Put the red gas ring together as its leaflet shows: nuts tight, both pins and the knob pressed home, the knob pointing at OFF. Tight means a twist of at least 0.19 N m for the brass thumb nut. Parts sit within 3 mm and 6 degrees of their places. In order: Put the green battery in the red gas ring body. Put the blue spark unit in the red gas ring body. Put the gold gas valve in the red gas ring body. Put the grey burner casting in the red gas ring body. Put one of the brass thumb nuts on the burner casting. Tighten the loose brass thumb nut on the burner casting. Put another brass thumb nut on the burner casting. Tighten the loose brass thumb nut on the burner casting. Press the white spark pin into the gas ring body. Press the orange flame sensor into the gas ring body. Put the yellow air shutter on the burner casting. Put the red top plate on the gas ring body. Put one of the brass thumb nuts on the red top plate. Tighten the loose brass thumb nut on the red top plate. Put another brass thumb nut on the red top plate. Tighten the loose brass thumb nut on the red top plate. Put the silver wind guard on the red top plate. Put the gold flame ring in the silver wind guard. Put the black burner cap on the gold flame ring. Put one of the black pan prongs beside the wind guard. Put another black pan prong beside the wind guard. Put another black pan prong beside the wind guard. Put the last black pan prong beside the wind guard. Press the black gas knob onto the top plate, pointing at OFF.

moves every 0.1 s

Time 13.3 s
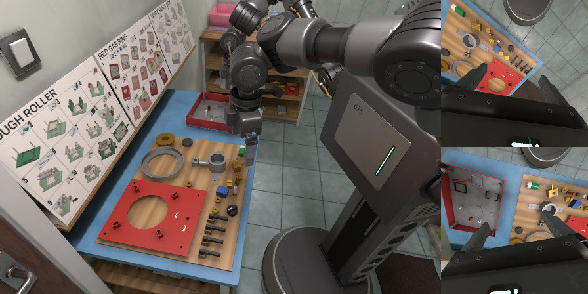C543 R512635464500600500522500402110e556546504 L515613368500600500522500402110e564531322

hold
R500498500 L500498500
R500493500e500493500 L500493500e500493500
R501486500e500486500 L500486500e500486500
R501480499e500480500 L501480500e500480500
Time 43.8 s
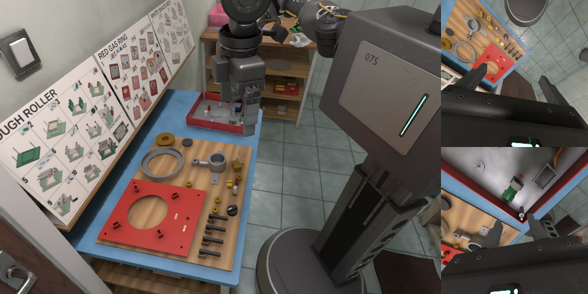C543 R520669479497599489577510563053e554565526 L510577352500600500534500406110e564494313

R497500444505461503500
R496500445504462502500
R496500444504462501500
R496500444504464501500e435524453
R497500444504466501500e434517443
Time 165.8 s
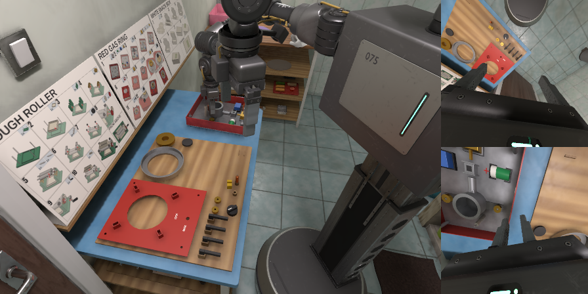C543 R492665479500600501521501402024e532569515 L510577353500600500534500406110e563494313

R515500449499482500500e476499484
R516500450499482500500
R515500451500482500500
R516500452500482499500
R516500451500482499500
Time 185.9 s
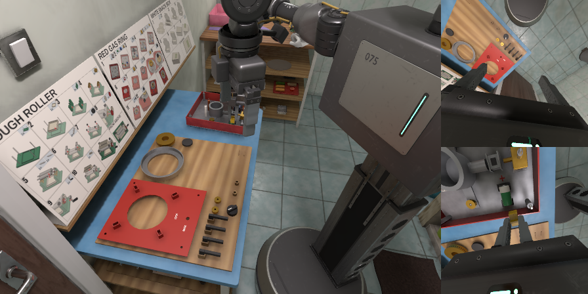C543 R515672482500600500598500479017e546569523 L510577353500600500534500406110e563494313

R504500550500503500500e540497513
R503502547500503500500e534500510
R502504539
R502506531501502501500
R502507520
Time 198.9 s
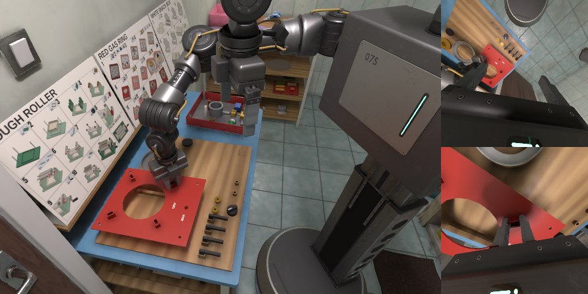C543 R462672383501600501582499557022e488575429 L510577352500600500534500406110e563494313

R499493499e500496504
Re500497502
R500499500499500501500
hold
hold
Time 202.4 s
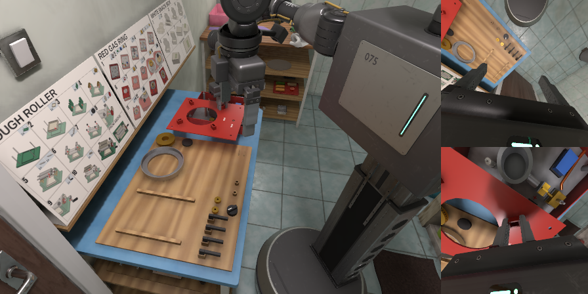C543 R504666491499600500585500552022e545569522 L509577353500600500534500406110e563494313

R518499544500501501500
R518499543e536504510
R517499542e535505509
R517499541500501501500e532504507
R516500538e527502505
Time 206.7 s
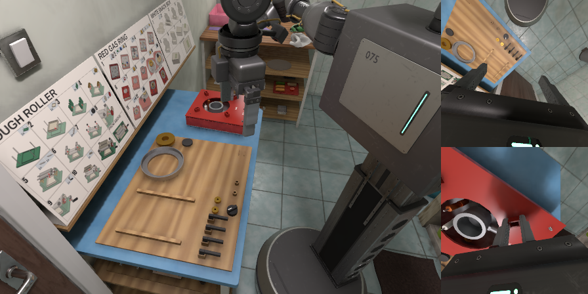C543 R518678526499600500586501551022e567571529 L510577353500600500534500406110e563494313

R500503499
R500501499
hold
hold
R500499499501500500515
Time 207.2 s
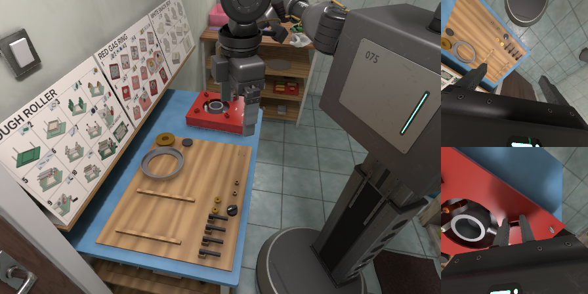C543 R518679526499600500586501551022e566571528 L510577353500600500534500406110e563494313

R500500499501500500513
hold
hold
hold
hold
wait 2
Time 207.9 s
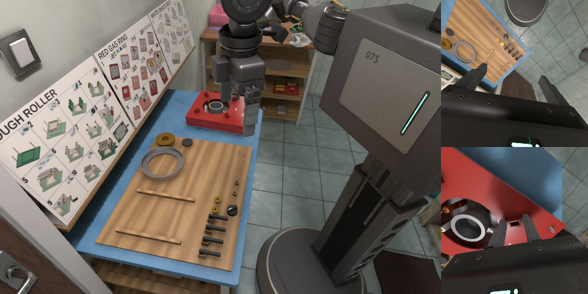C543 R518679526499600501586500551035e566571528 L510577353500600500534500406110e563494313

R500499500
R500498500
R500491500
R500482499
R500477495500498500500e512500502
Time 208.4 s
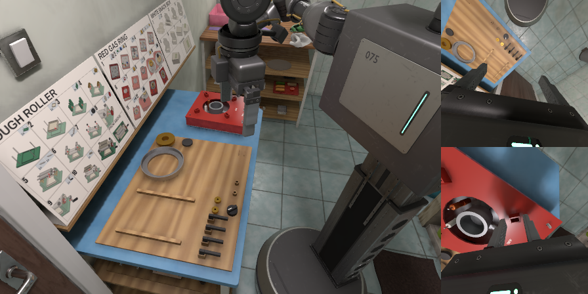C543 R518674525499600501586500551035e568570529 L509577353500600500534500406110e563494313

R499476489500496500500e509500502
R498479482500493500500e505499501
R497483474500491499500e499498500
R494487463500488499500e489499498
R493491455500484499500e483499498
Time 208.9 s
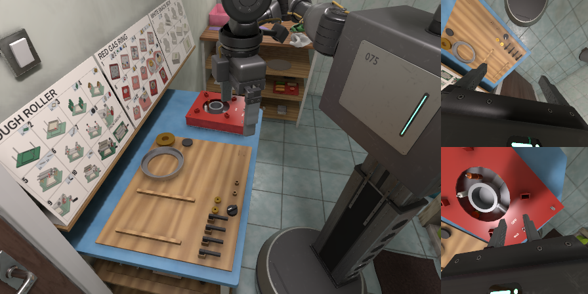C543 R516665512499600501576500564035e569570529 L510576353500600500534500406110e564494313

R492495449500480500500
R494499445500477499500
R492499443499475500500
R493500443499474500500
R492500442500472499500
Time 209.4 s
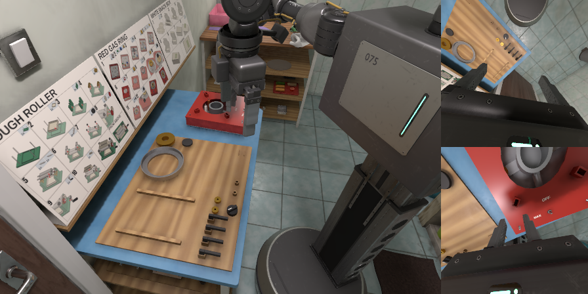C543 R512664482499600501541500591035e551569525 L510577353500600500534500406110e564494313

R492500442500470499500
R492500443500470500500e446500473
R493499443499470500500e445497465
R492499443499469499500e445498459
R493499444500469499500e447500455
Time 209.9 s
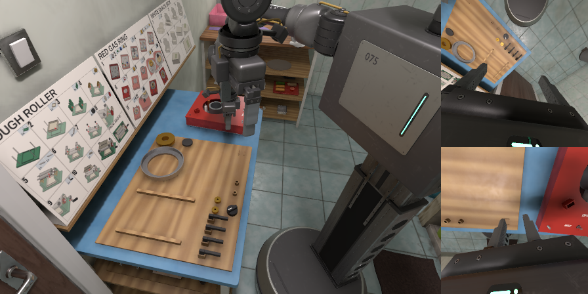C543 R508664452500600501485499599035e521568507 L510577352500600500534500406110e563494313

R493500444500469500500
R492500442499469500500
R492500443499470500500
R493500444500471500500
R493499443500472500500e469498440
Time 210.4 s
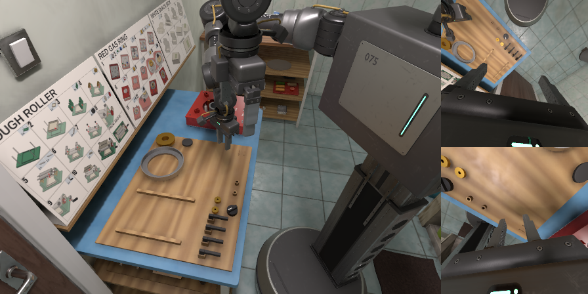C543 R504664422500600501435499576035e498570479 L510577353500600500534500406110e564494313

R492499443500474500500
R492500443499475500500
R493501445499477500500
R494503451500481500500
R494506456500484500500
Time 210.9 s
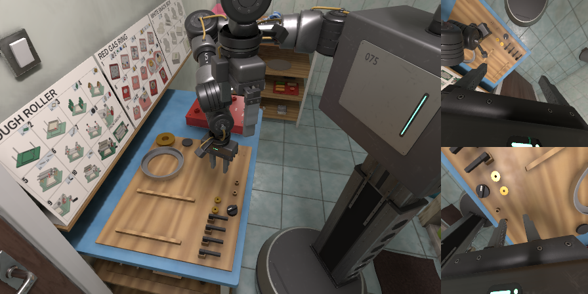C543 R500665393500600501410500543035e488570449 L510577352500600500534500406110e563494313

R495511464500488500500
R496515471499491500500
R497521481499494500500e500511481
R499526490499496500500
R500529496
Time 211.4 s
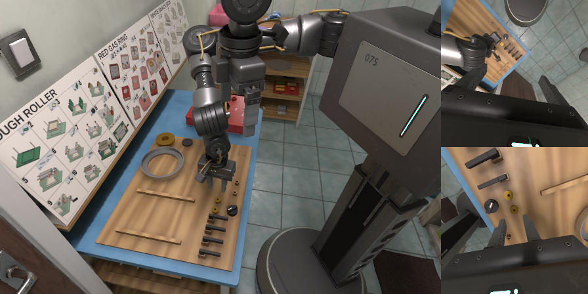C543 R499676382501600500405501530035e488576434 L510577352500600500534500406110e564495313

R500529499500499501500
R500524501
R500515500
R500507500
hold
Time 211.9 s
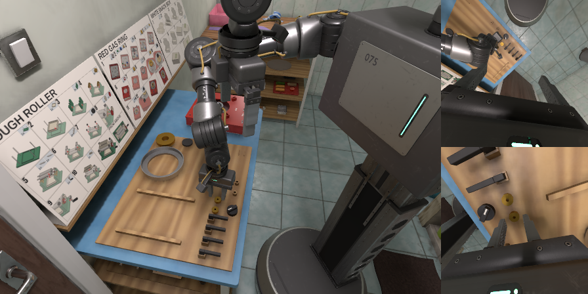C543 R499685382500600500405500530035e489584432 L510577352500600500534500406110e564495313

hold
hold
hold
hold
hold
hold
hold
hold
R500500501
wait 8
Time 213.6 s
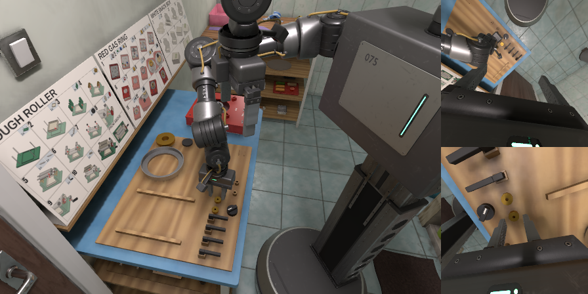C543 R499685382500600500405500530035e489584433 L510577352500600500534500406110e564495313

R501506500
R501512500
R501515500
R500514500
R500511500
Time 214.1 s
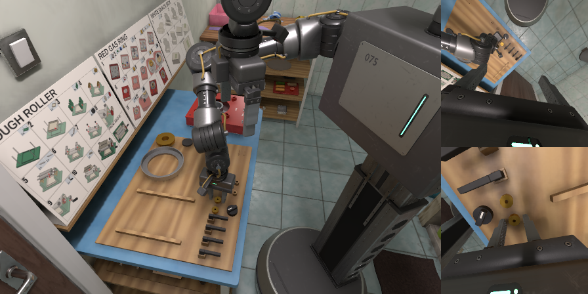C543 R499691382500600500405500530035e490588432 L510577352500600500534500406110e564495313

R500507500
hold
R501501500
R500500499500500500465
R500500500
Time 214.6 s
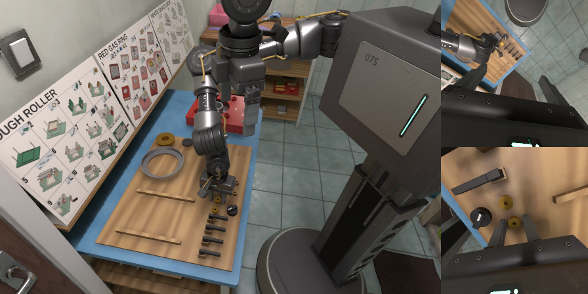C543 R499693382500600500405500530033e490589432 L510577352500600500534500406110e564495313

hold
R500500500
hold
hold
R500493500
R500484500
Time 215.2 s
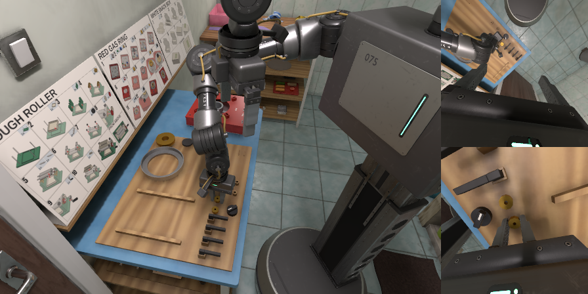C543 R499691382500600500405500530023e490589432 L510577352500600500534500406110e564495313

R500473500
R501467500
R501464500
R501466502
R502470507
